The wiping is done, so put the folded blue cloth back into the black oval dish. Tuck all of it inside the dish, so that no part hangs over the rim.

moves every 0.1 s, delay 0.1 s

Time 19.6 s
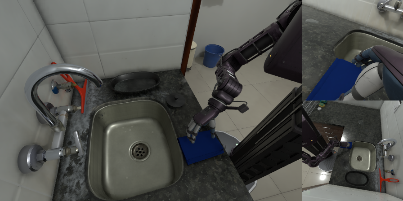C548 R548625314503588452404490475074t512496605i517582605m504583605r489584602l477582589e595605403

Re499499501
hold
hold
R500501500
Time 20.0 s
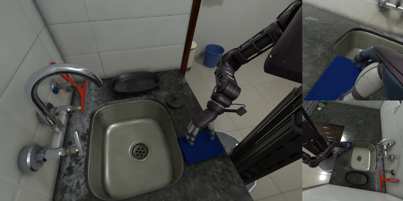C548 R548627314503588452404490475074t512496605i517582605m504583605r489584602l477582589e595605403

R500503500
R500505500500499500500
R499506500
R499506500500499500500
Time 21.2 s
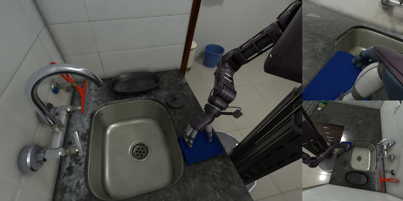C548 R548632315504588452404490473075t514495605i517582605m504583605r490583602l477582589e596606403

hold
Rt497500499
hold
Rt498501500
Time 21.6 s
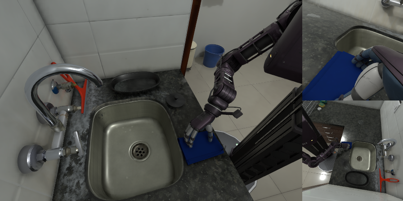C548 R548631314504588452404490473075t513495604i517582605m504583605r490584602l477582589e596606403

R500501500
Rt499508500i500495500m500494500r500494500l500495502
R500502500
R500503500t499508500i500495500r500494500l500495502
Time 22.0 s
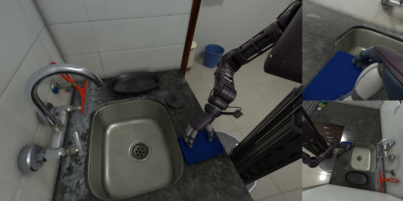C548 R548631314504588452404490473069t513498604i517580605m504580605r490582602l477579590e596606403

R500504500t499508500i500495500m500495500r500494500l500495501
Rt499507500i500495500m500495500r500494501l499495500
Rt499507500i500495500m500495500r500494501
R500504500t499507500i500495500m500495500r499494501
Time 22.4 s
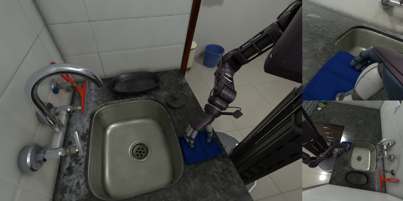C548 R548631314504588452404489473056t514505604i517573605m504574605r490577602l477571593e596606403

Ri500495500m500495500r499495500l500497500
Rt498506500i500495500m500495500r499495500l500495500
Ri500495500m500495500l500494500
Rt498505500i500495500m500495500r499495500
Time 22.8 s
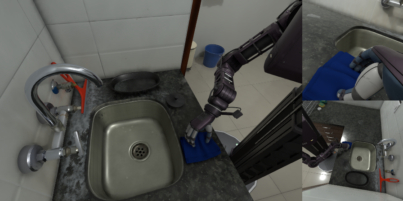C548 R548632314503588452404489473045t514510604i517567605m504569605r490575602l477567592e597606403

Ri500495500m500495500r499494500l500495500
Rt498505500i500495500m500495500l500494500
R500505500i500495500m500495500r499494501
Ri501495500m500495500l500495500
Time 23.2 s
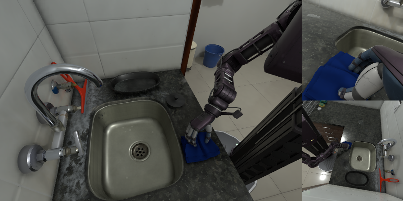C548 R548632314503588452404489473037t514513604i517561605m504564605r490572602l476561592e597606403

R501504500t499504500i501495500m500495500r499495500l500495500
Ri500495500m500495500r499495500l500495500
Rt499504500i500495500m500494500r499495500l501495500
Rt499504500i500495500m499494500r499495500l501494500
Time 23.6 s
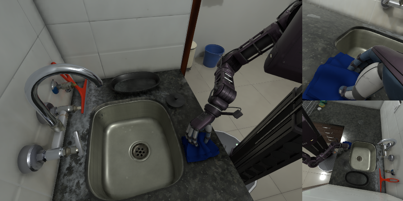C548 R548632314503588452405488473030t514516604i518557605m504561606r490569602l476556592e597606403

Rt498504500i500494500m499494499
Rt498505500i500494500m500493499r499496500l500495500
Rt499500500i500493500m500493499r499496501l500495500
Ri500493500r499496501l500494500
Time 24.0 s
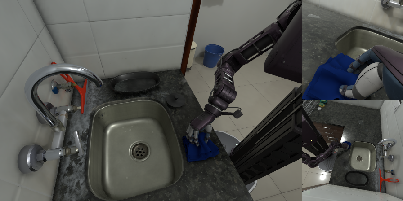C548 R548631314503588452405488473023t514517605i518551606m503556606r490565601l477550592e597606403

R500504500i500492499m500494499r499496501l500494500
Ri500492498m500494499r499495500l500494500
Ri500492498m500494500r499495500l500494500
Rm500494499r499495500
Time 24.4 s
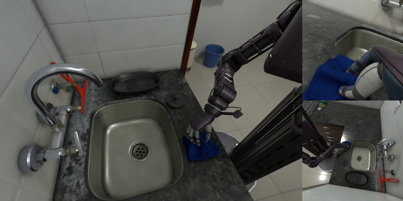C548 R547631314503588452405488473020t514515605i518544606m503552606r490561602l476543592e596606403

Ri499494498m500493499
Rm500493499r499496500
R501504500r500496500
Rt500514498i499495498m500496498r500490500
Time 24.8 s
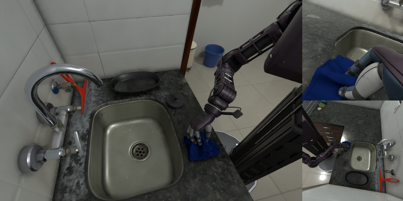C548 R547631314503588452405488473018t514513605i518541605m503547606r490558602l477540592e596606403

Rt502531491i498487494m501493496r500481500
Rt504544481i497479488m501489493r500480498
Rt505545478i497476486m501488494r500492497
Rm501488494r501490496
